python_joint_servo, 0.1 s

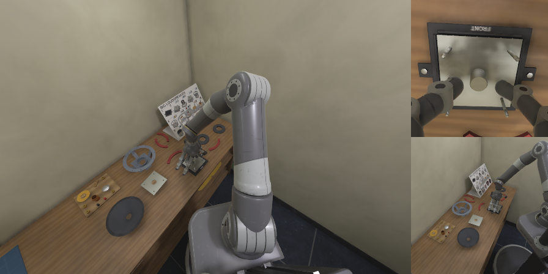R joints 14 43 32 114 -48 39 -97, 530 117 57, -1 3 -100, -66 75 3, 40, tips 0 -33 176, 30 123 159, 0 31 178, -30 123 159. Torso joints 818. Base. Camera 17 141 864, 64 -13 -76, -20 -98 0
arm.servo_j([0.242, 0.754, 0.560, 1.998, -0.832, 0.677, -1.700])
arm.gripper.move(0.040)
arm.move_thumb(0.000, -0.033, 0.176)
arm.move_index(0.030, 0.123, 0.159)
arm.move_middle(0.000, 0.031, 0.178)
arm.move_ring(-0.030, 0.123, 0.159)
torso.move(0.818)
base.move(0.000, 0.000, 0.000)

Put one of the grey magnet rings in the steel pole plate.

arm.servo_j([0.277, 0.704, 0.603, 2.000, -0.803, 0.737, -1.755])
arm.move_thumb(0.000, -0.032, 0.176)
arm.move_index(0.030, 0.126, 0.156)
arm.move_middle(0.000, 0.030, 0.178)
arm.move_ring(-0.030, 0.126, 0.156)
